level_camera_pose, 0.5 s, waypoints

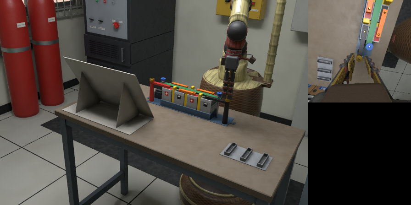R 345 556 1318, -2 100 0, 35 1 94, 35. Base. Camera 713, 1 42 91, 100 -2 0
R586639580498600500535501594035 B500500500

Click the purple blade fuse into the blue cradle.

R561632592499600500535501594029 B500501501
